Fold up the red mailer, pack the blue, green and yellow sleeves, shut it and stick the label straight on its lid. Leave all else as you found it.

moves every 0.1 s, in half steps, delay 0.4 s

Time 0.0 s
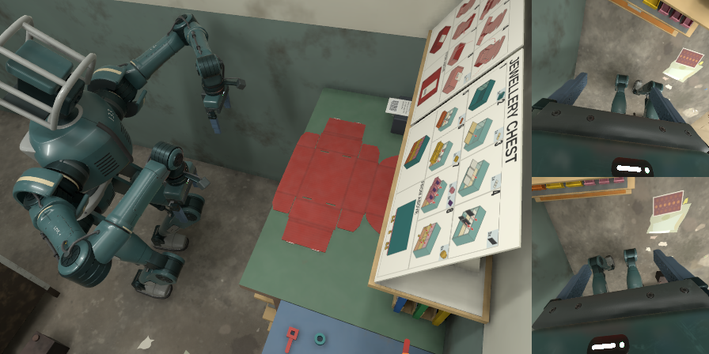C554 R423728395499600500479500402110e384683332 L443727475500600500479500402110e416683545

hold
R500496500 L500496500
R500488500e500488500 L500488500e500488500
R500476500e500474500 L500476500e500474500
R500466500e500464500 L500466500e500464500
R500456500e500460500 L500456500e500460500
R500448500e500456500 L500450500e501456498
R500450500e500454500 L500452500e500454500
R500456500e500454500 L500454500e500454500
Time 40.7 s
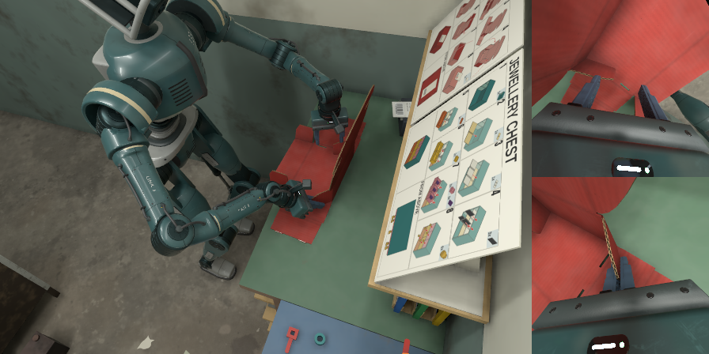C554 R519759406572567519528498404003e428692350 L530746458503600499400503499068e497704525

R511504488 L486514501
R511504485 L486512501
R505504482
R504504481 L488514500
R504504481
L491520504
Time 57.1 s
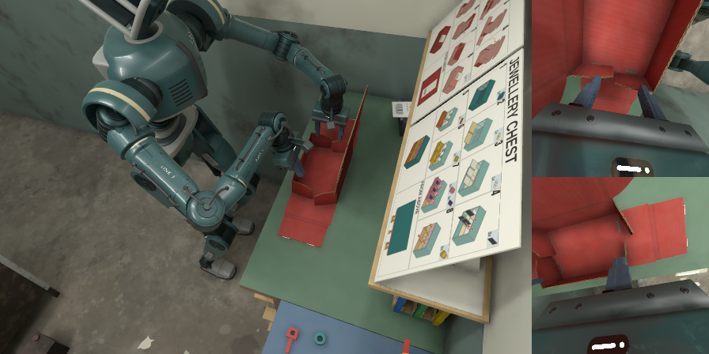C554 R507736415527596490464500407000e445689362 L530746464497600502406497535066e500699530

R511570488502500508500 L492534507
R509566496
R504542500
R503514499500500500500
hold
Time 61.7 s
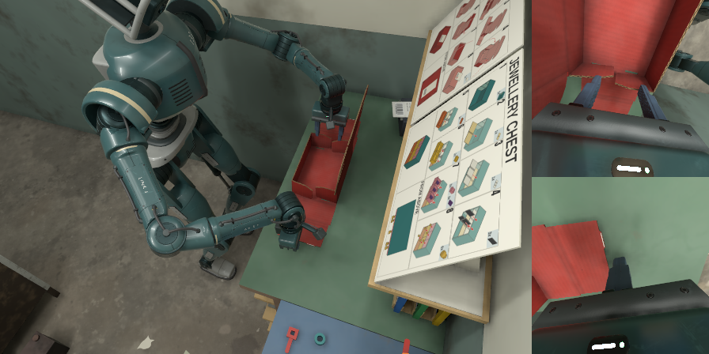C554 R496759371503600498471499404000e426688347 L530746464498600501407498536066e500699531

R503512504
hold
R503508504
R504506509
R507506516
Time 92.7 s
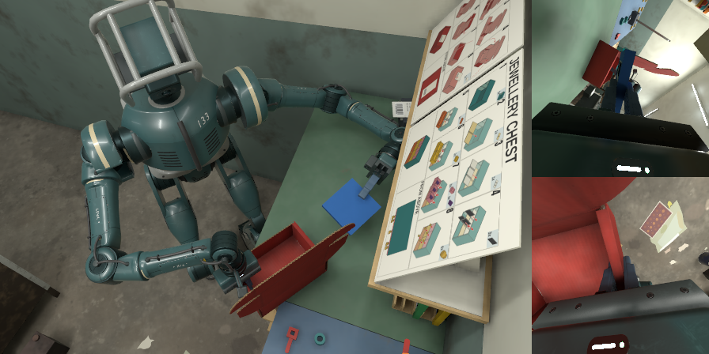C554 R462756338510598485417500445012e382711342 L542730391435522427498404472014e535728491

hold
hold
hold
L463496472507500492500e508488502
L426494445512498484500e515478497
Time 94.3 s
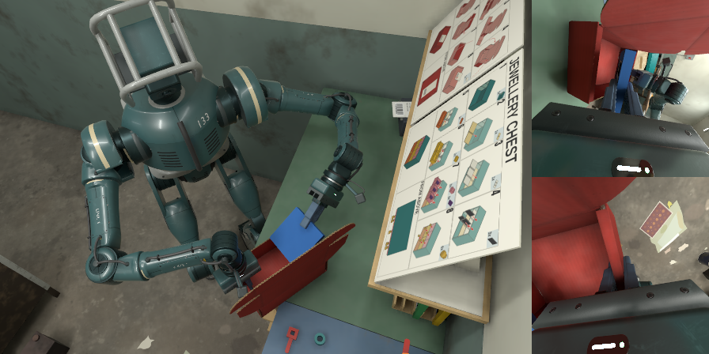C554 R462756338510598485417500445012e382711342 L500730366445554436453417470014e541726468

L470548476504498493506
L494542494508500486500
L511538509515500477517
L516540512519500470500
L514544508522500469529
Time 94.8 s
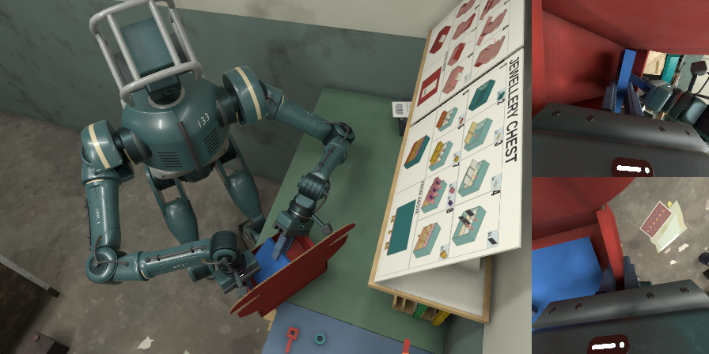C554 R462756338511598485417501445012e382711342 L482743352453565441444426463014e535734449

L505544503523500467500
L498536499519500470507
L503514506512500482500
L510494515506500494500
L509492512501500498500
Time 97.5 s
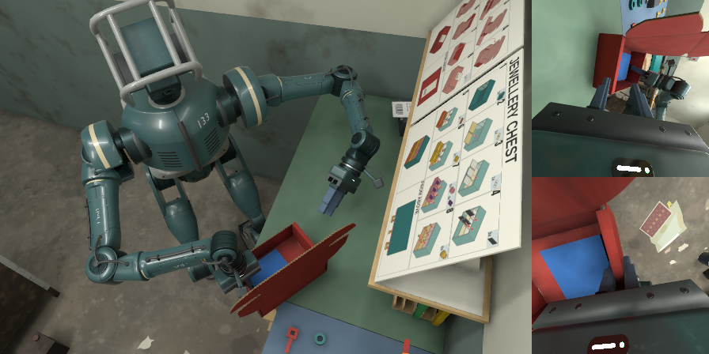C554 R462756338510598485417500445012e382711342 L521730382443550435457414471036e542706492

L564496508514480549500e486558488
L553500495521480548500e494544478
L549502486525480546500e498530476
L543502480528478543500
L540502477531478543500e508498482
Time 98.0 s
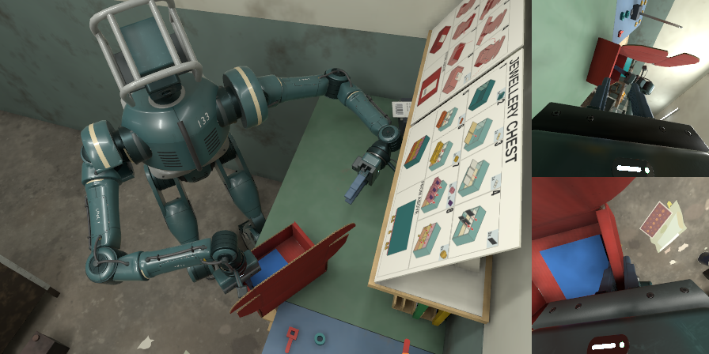C554 R462756338510598485417500445012e382711342 L538728389438527426497405468036e538718495

L539502476531478543500e508502477
L538504473531478543500e507504474
L539506471531478543500e509496475
L543508469531476543500
L546510466529476542500
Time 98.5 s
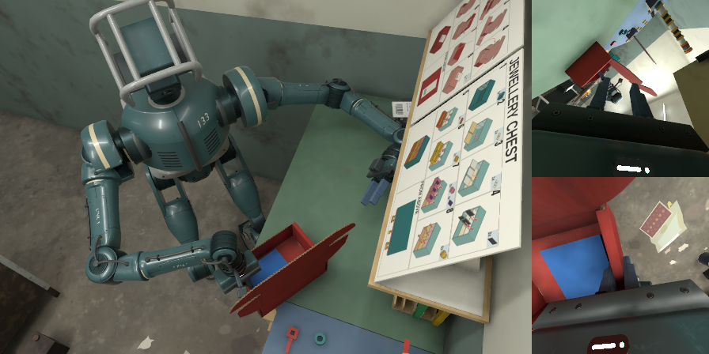C554 R462756338510598485417500445012e382711342 L550729383444522420543425449036e539722489

L548514463527474542500
L555522455522470542500
L562530450519468540500
L567540441513466537500
L570546436506464531500
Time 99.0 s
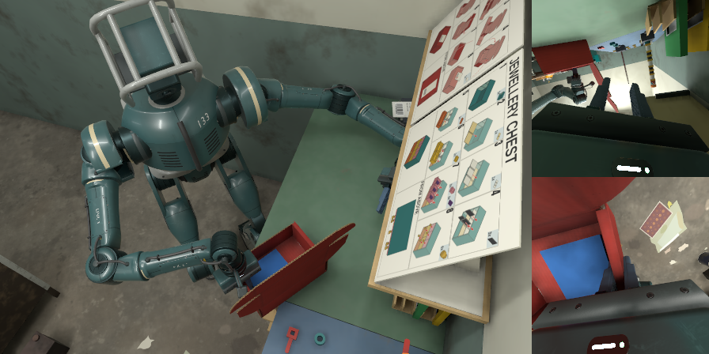C554 R462756338510598485417500445012e382711342 L562732375453524415577465447036e541721480

L562548427502470522500
L548546419501480514500
L523530442501490507500
L506512476
hold
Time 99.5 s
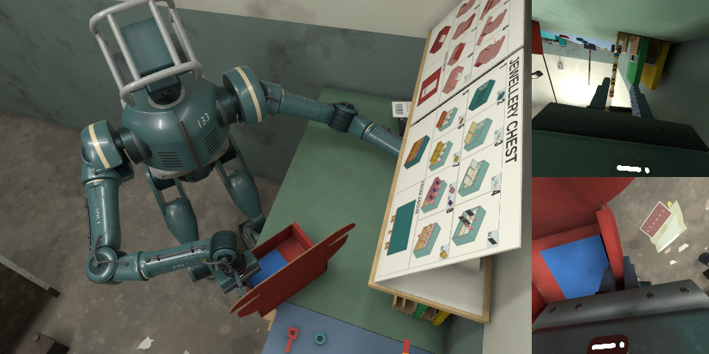C554 R462756338510598485417500445012e382711342 L579742358473521406596497472036e540727462

hold
hold
hold
L502500501
hold
hold
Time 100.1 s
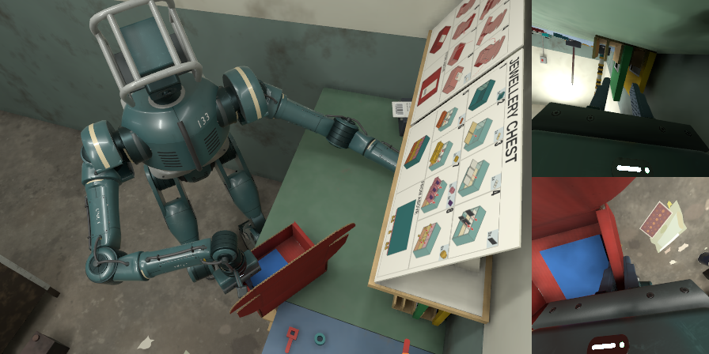C554 R462756338510598485417500445012e382711342 L582746351477520405597500476036e539727452

L493510467500502500497
L485518437
L482514435500502500497
L489508455
L495506476501500498497
L498502492
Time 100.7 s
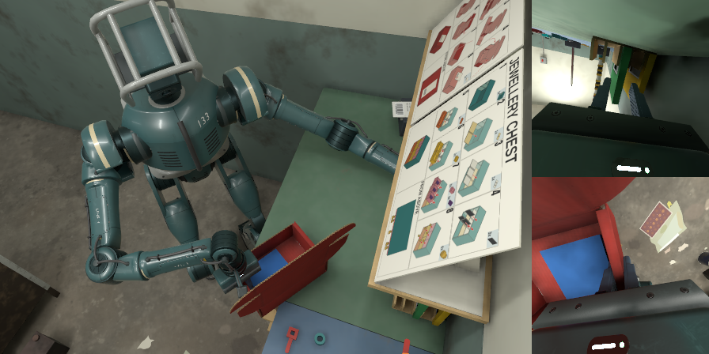C554 R462756338510598485417500445012e382711342 L581748344475520405597500475033e537726444

L500500500500500500497
L500500500
L501500498500500500497
hold
L500500500500500500497
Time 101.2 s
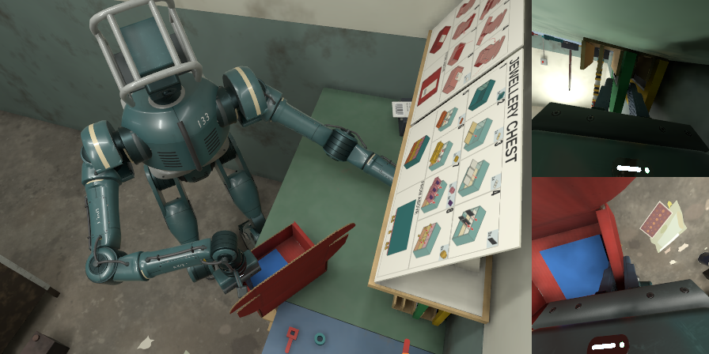C554 R462756338510598485417500445012e382711342 L579749338475521405597499474024e536724437

hold
L500500500500500500497
L500500500
hold
L502500501500500500497
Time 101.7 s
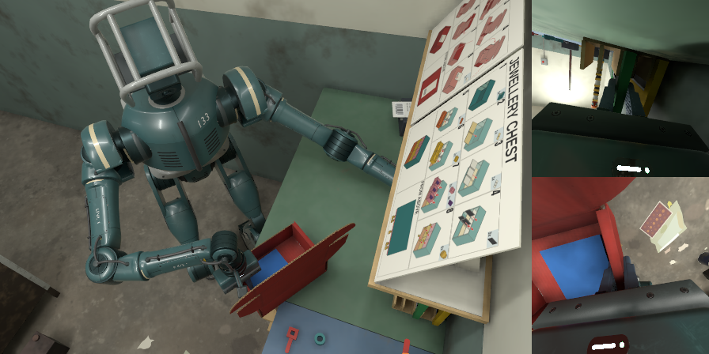C554 R462756338510598485417500445012e382711342 L579749338475521405597499474018e536724436

hold
L501500498500498500500
L501500498
L503494499
L503476499
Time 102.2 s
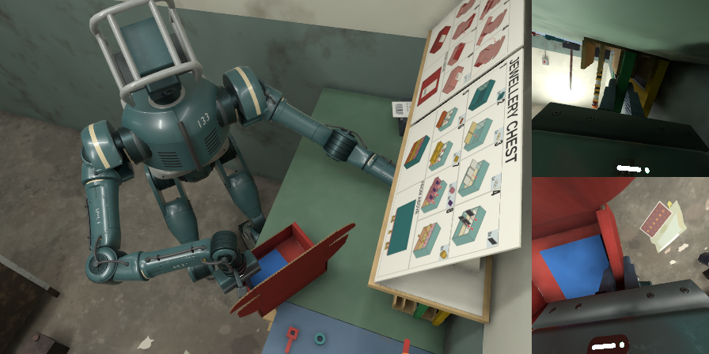C554 R462756338510598485417500445012e382711342 L579749338474521406596499473017e536724436

L500456500
L500448500
L499450497499500502500
L494468499499506502500
L489486508500510500500
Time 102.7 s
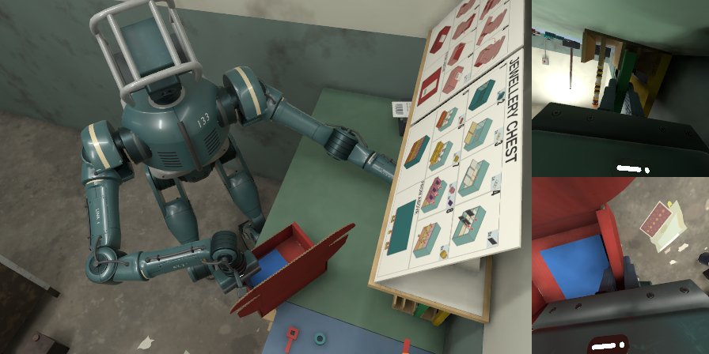C554 R462756338510598485417500445012e382711342 L579744338475521406597499474017e537724439

L479482534498512495497e514504545
L471466564498514487500e523508591
L464472585498516483500
L460484592497520480500
L457492597495522476500
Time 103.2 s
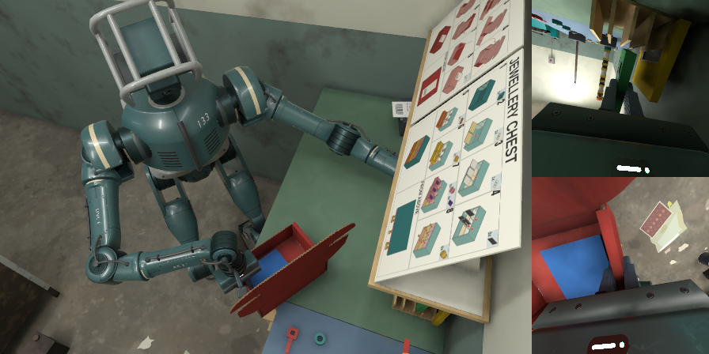C554 R462756338510598485417501445012e382711342 L577735341469521407595498468015e539722443

L455494596491524475500
L454496587485526466500
L457496572477526460500e494486572
L458498559472526459500e493488558
L462500547471526458500
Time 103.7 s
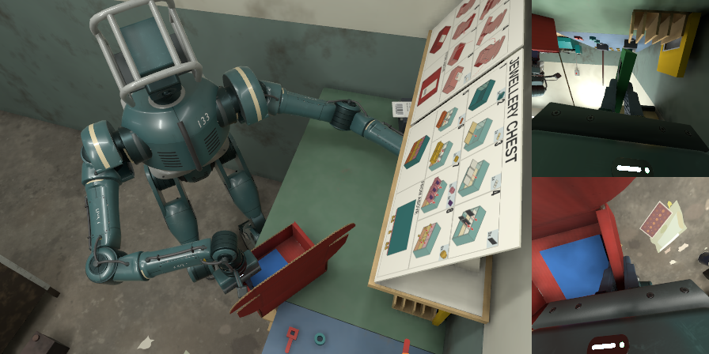C554 R462756338510598485417500445012e382711342 L566731365457525413585479452014e542722471

L463500541469524457500
L464500535468522459500
L466500532470522460500
L468500528470522460500
L467502525468522459500
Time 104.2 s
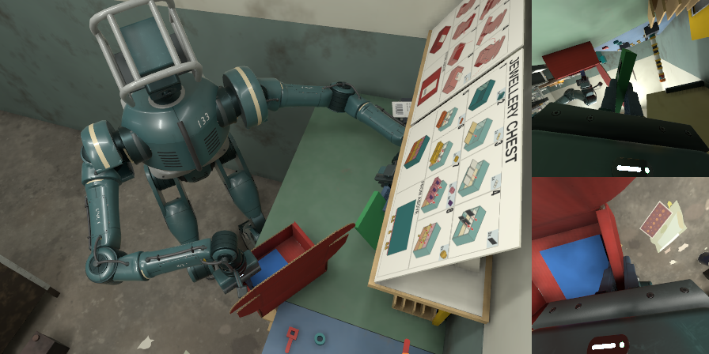C554 R462756338510598485417500445012e382711342 L555730381446523419556438446014e540720486

L467502525467522461500
L467502525469522462500
L467502527470522460500
L467500527468522459500e488512514
L470500525470520463500
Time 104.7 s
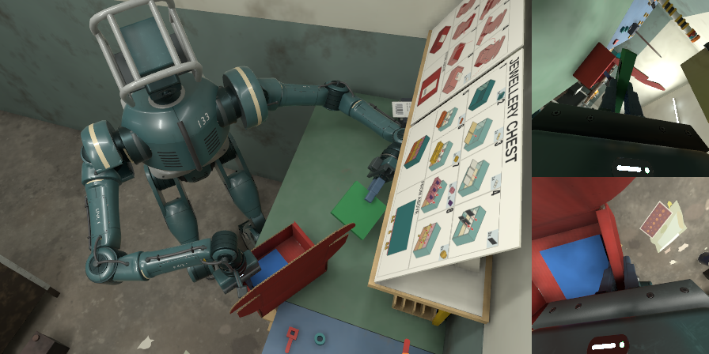C554 R462756338510598485417500445012e382711342 L545730389438521424516409461014e536725491

L481502514481514476500
hold
L500500500
hold
L496498495502500501496
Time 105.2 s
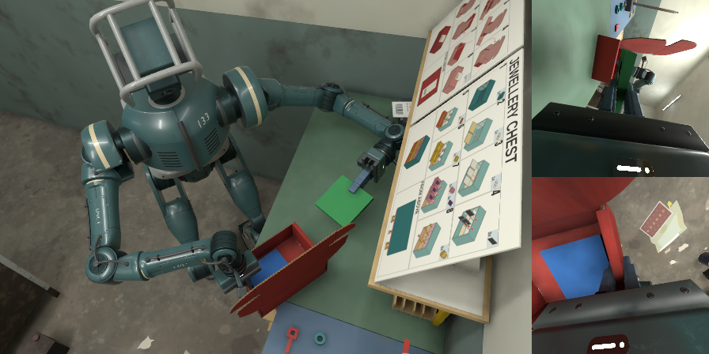C554 R462756338510598485417500445012e382711342 L538730395433524430479403487014e533729494

L463496472506502494508
L429494447511502485500
L417492435514502483500
L415492434514504483500
L414492436514504483500
L414492436514502483500
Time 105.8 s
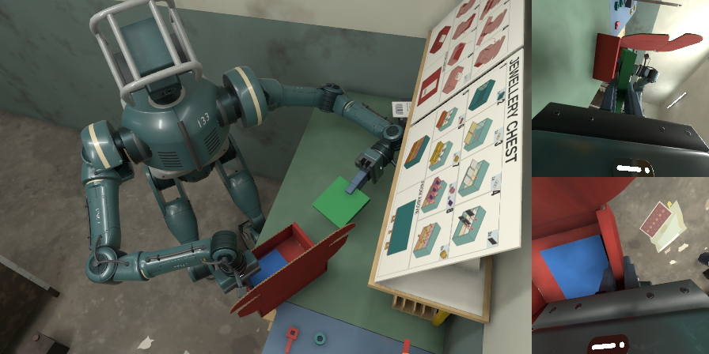C554 R462756338510598485417500445012e382711342 L532730391432528432476404484014e535727492

L415496434514502483500
L416504433514502483500
L416516433512502482500
L420528435512502484500
L422540438512500484500
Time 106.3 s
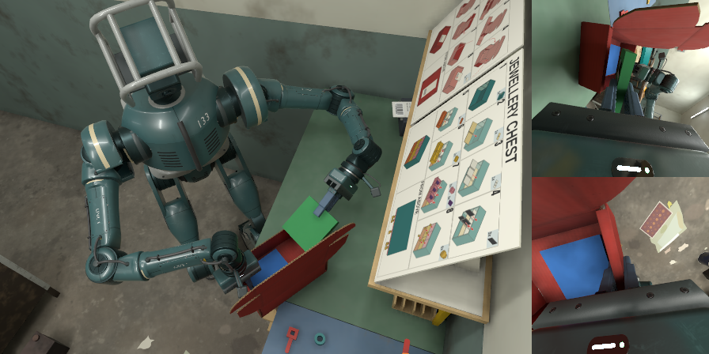C554 R462756338510598485417500445012e382711342 L509728373436548439460412473014e541723476

L429548442511498485500
L448548457505498491500
L468548475503500495510
L493542496510500487507
L512538507516500475517
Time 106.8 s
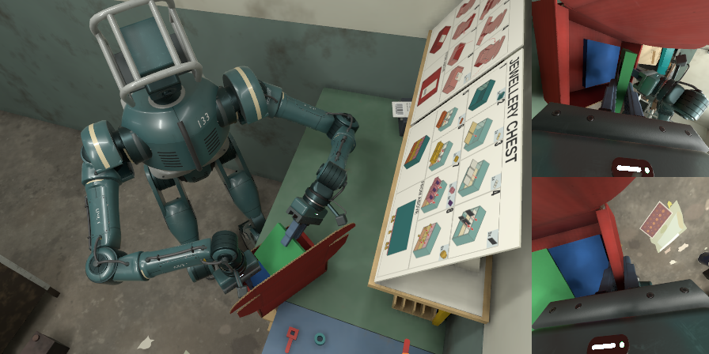C554 R462756338510598485417500445012e382711342 L486735356444564447446424465014e538729449

L517540510520500468500
L512544507520500468535
L503542502520500468500
L500536500521500471506
L507514508513500480500
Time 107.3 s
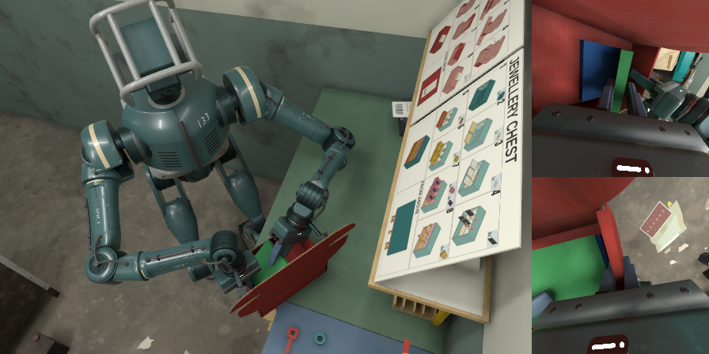C554 R462756338510598485417500445012e382711342 L483747353455577454435437458030e535729442

L515494518
L513492514
hold
hold
hold
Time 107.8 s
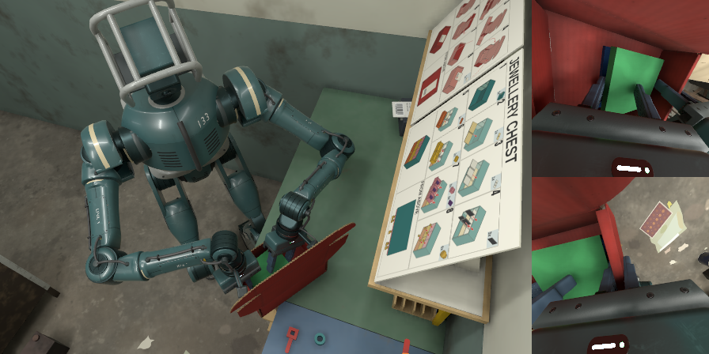C554 R462756338510598485417500445012e382711342 L484754354475591467423461450050e534726435

hold
L509472508500500500486
L519444515
L524420518498500503500
L529414521494500510500
L550436537486500522500
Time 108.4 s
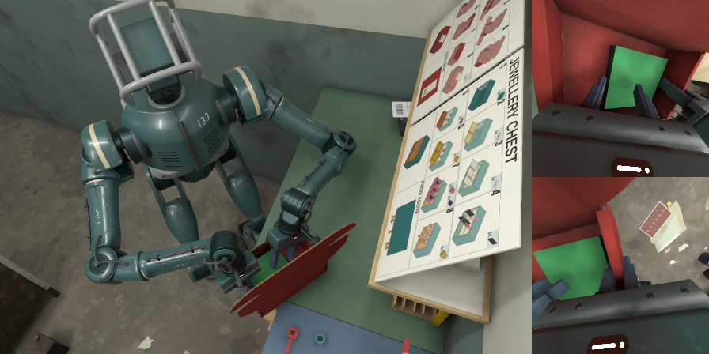C554 R462756338510598485417500445012e382711342 L486751356476591467423461450048e535725436

L568466554479500534500
L579484563476500539500
L578488562475502541500
L579490563473502540500
L581488564473500540500e496446631
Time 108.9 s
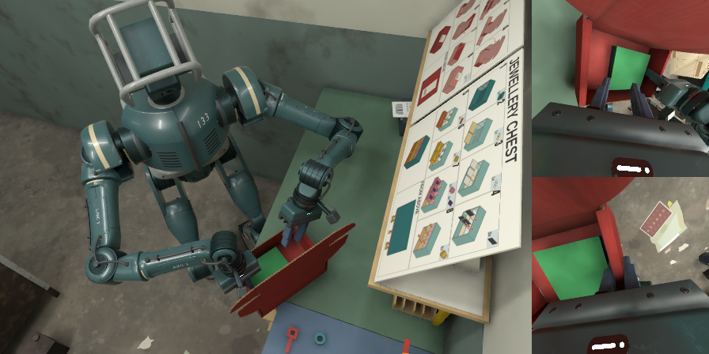C554 R462756338510598485417500445012e382711342 L498733365462582458430445454036e542720452

L580488558478498540500e493438599
L579488551481496542500e491452566
L577490538488488546500e487500536
L575494526500482548500e482552511
L567500512513478551500e482576492
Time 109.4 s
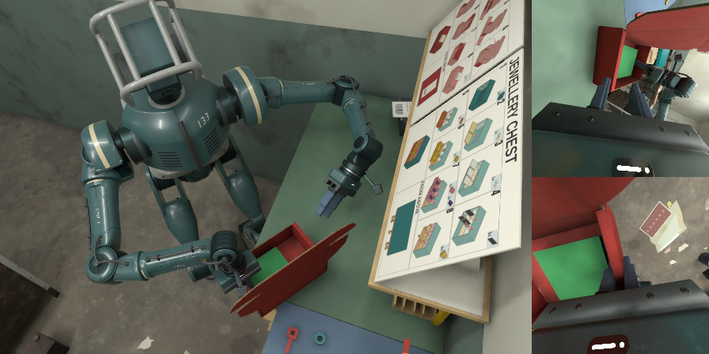C554 R462756338510598485417500445012e382711342 L521730382437551442458414471036e543710488

L557502500521476548500e485568482
L547504490526476547500e491546479
L544502483530476544500e499520481
L542502478532476541500e504508481
L540502474532476541500e504506481
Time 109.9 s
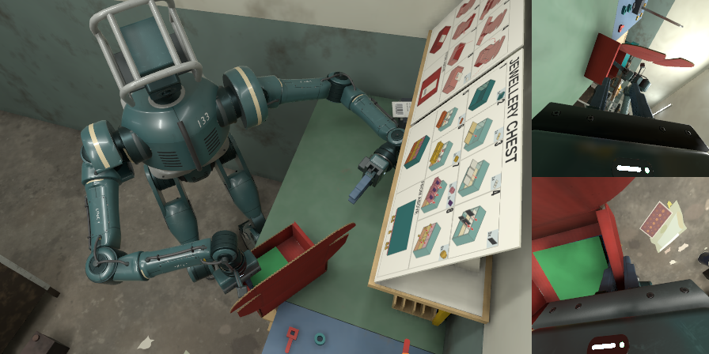C554 R462756338510598485417500445012e382711342 L540729388433524430504407465036e539719491

L538504473532474541500e505502482
L541504472532474541500
L544502470532472541500
L550502468530470540464
L556502465527468538500
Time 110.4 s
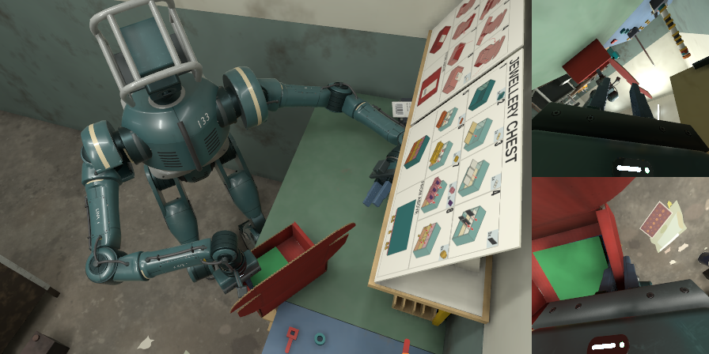C554 R462756338510598485417500445012e382711342 L552729382442521421548431446036e539723486

L563500462522464538500
L573500456517460535500
L585500451511454529500
L590500445505452524500
L590500441501452519500
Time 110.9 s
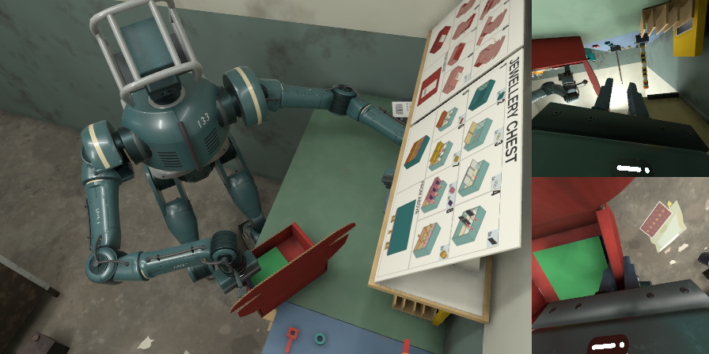C554 R462756338510598485417500445012e382711342 L566730373458524412583469453018e542720480

L577502428501452510500
L559502414501456503500
L533500436499472497500
L511500476499488497500
hold
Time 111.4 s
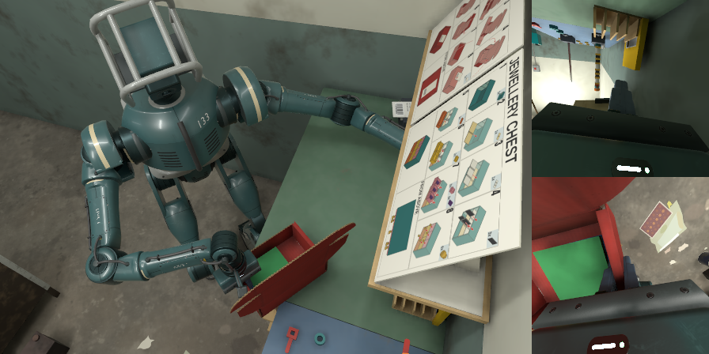C554 R462756338510598485417500445012e382711342 L589730357494523403599490492000e543722467

hold
L492502457501496498500
L486502414501492498500
L479504394502490497500
L480504397503488495500e485486416
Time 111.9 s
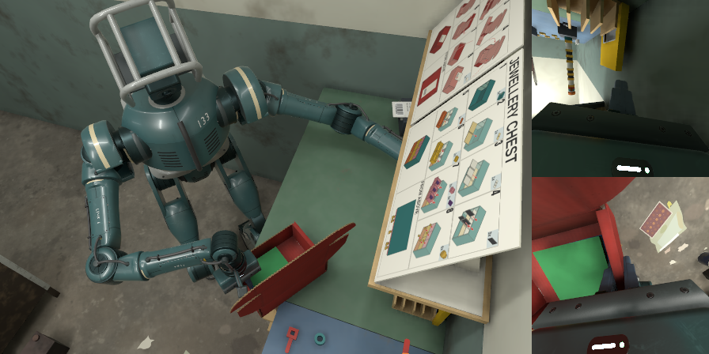C554 R462756338510598485417500445012e382711342 L593730349507523403599489505000e543722461

L477506398506486494500e484474418
L472508402509484491500
L470510403514482487500
L471512408518482485500
L483528445528492486500
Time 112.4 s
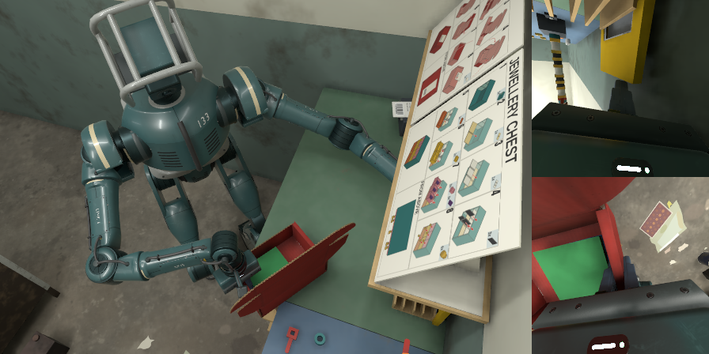C554 R462756338510598485417500445012e382711342 L588731324517524405598485514000e539719440

L495540484536502488500
L511538525527504492500
L522534551515502497500
L530536565
L528538564
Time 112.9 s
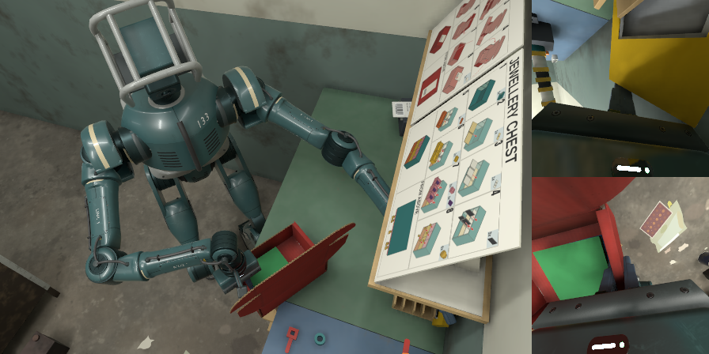C554 R462756338510598485417500445012e382711342 L582733305529538412593469518000e532709420

L528540561
L531540563
L530538565
L529540562
L520538541
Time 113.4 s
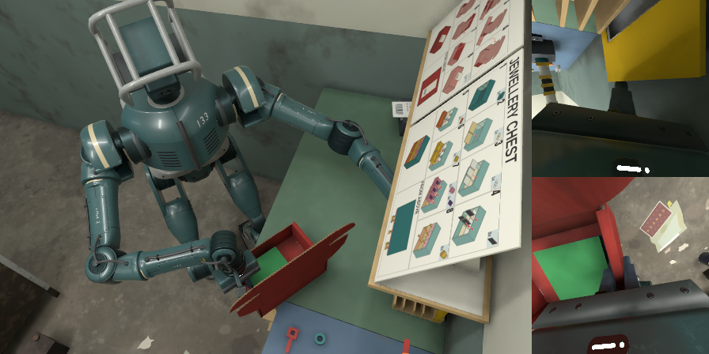C554 R462756338511598485417501445012e382711342 L587732318529540413593467516000e540711434

L510532524507500504520
L509516533495502509500
L513500555482504515500
L515498575479508518500
L515500591481512517536
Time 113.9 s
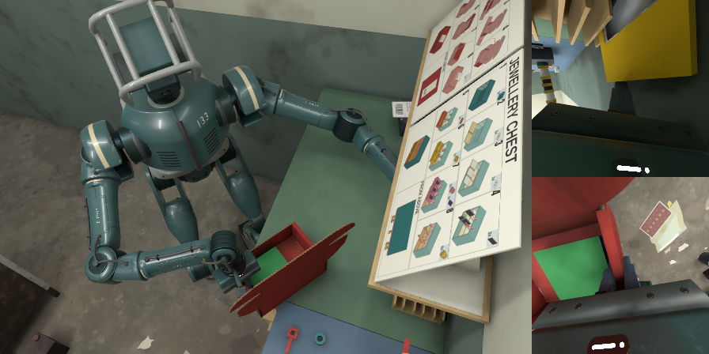C554 R462756338510598485417500445012e382711342 L592732329529539413593467516000e543712444

L519500598484516516500
L521500599488516514500
L521500597490516513500e498502556
L522502595492518514500
L523518586492516514500
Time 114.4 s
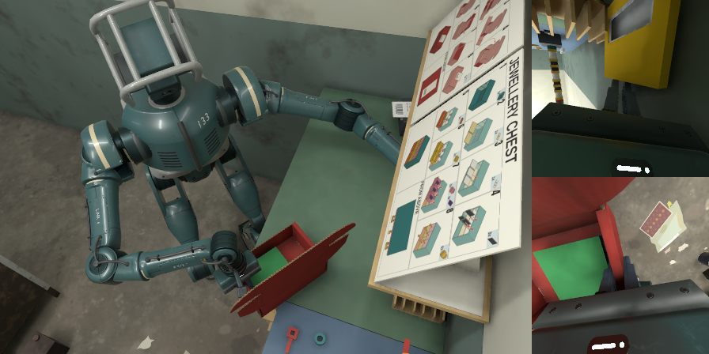C554 R462756338510598485417500445012e382711342 L596732350517527405598485513018e544718463

L522538572493514512500
L517566535
L512580502500504504500
L506554490
L501520494500500500500
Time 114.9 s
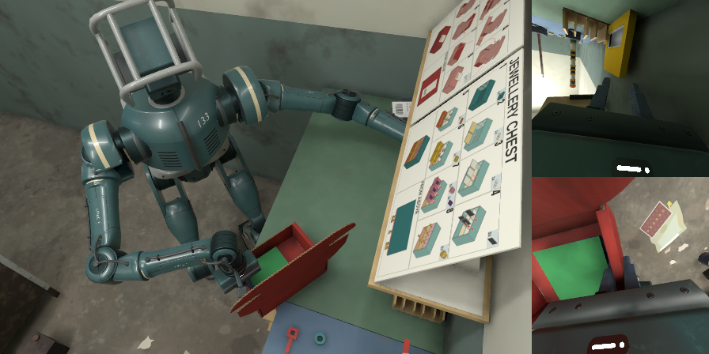C554 R462756338510598485417500445012e382711342 L602736373500521402600498500036e543720473

hold
hold
hold
hold
hold
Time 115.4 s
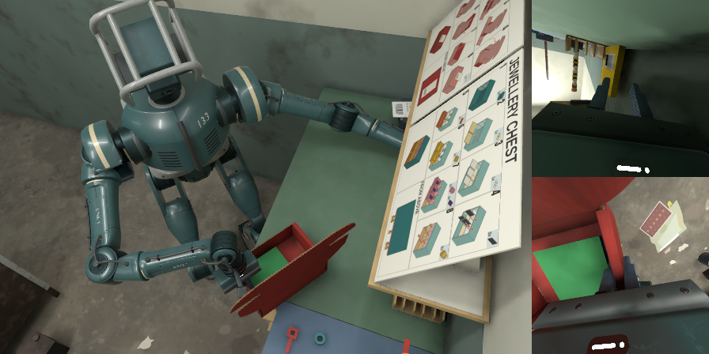C554 R462756338510598485417500445012e382711342 L604747373498520402600500498036e542724466

hold
hold
L495456493502494492464
L488416480503488486500
L482416458504486484500
L480444434504486489500
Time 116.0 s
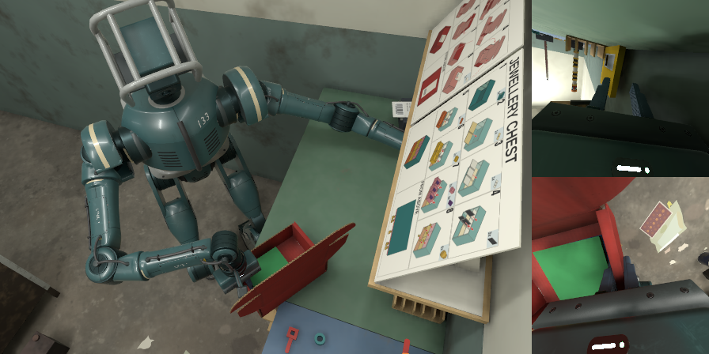C554 R462756338510598485417500445012e382711342 L604747373498521402600500498036e542724466

L482472414502486492500
L481494402501484494500
L477504398507482492500e506484439
L475506401510482490500e509466439
L479506415510484490500
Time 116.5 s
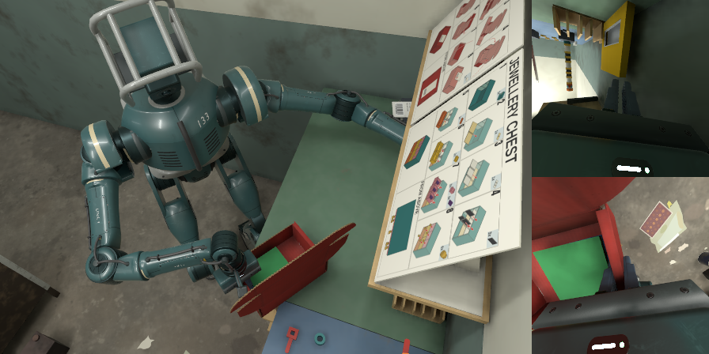C554 R462756338510598485417500445012e382711342 L600731362511523403599489509000e544719470

L481510427511486492500
L483510440514488492500
L488526464526496490500
L497542489536502488500
L507530513526504494500
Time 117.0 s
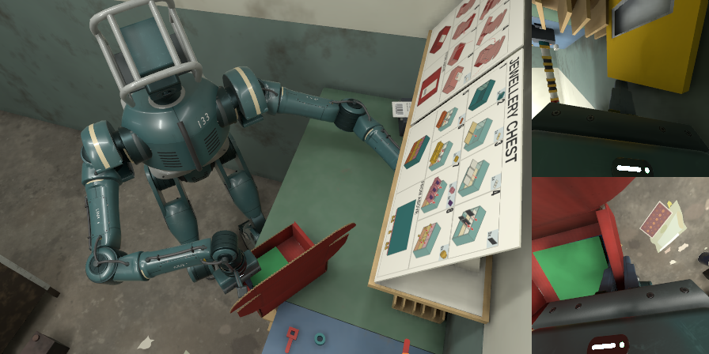C554 R462756338510598485417500445012e382711342 L594731336527527408595479522000e545711453

L511520529512502500500
L511516525
L507508516499500502520
L504486525487502507500
L506470547473504512500
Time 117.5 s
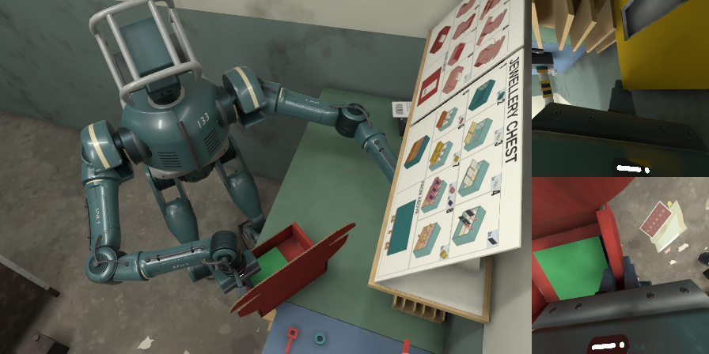C554 R462756338510598485417500445012e382711342 L592735331531543415593467518000e545707447

L509472569471508516500
L512486585475512516519
L516494594481514514500
L518498595485516515500
L518500595489516515500
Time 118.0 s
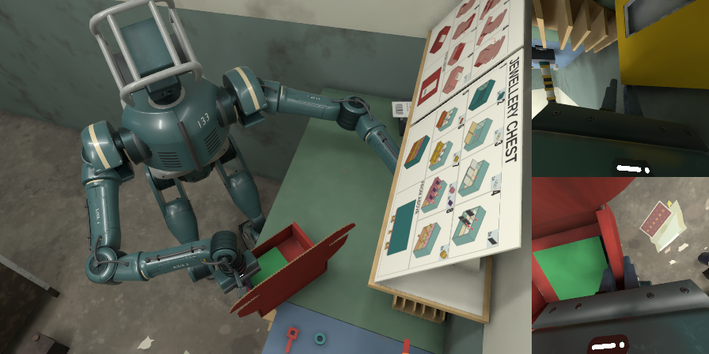C554 R462756338510598485417500445012e382711342 L594732340527534410595475519020e546710460

L519504593492516514500
L519516584492516514500e487524527
L519534573493516512500e484542505
L516566541497510510500e485550478
L513584505e488548456
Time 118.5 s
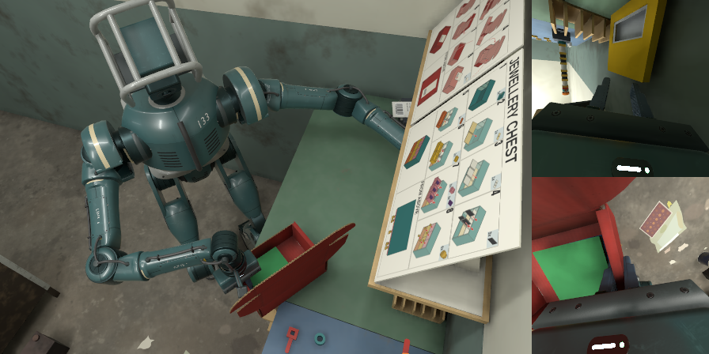C554 R462756338510598485417500445012e382711342 L599732366511524404599491509037e544715478

L507562488e493530464
L500524491500500500500
hold
L500500500
L501502498500500500497
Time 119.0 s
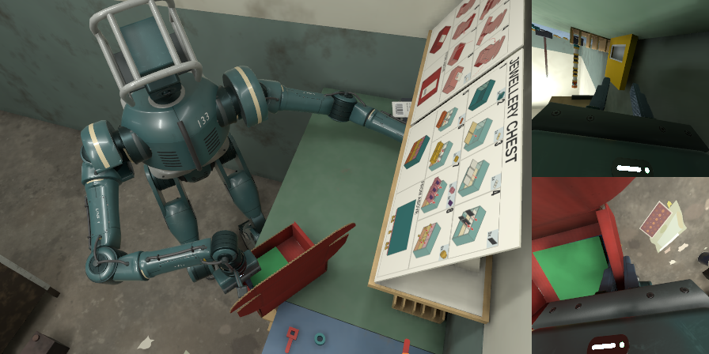C554 R462756338510598485417500445012e382711342 L603746378501521402600500501037e541725473

L503504483500498500500
L502508464
L500510454502496501500
L502512455502496501497
L501510457
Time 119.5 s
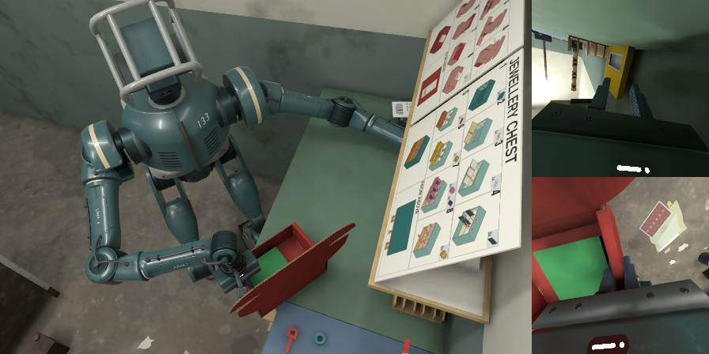C554 R462756338510598485417500445012e382711342 L603747377501521402600499501034e541726472

L502510460500498500497
L500506475
L502502492500500500497
hold
L500500500500500500497
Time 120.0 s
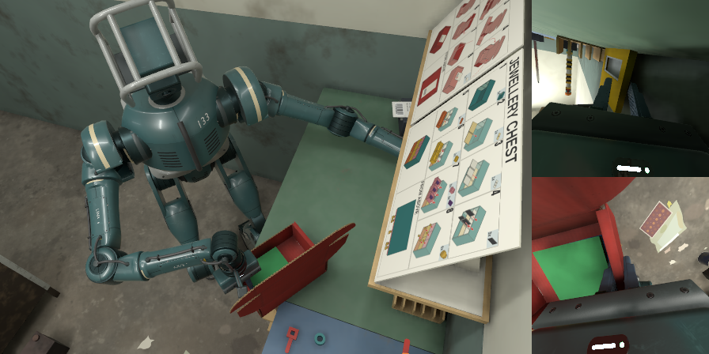C554 R462756338510598485417500445012e382711342 L603749365503521402600500503028e540727460

hold
L500500500500500500497
hold
L500500500500500500497
hold
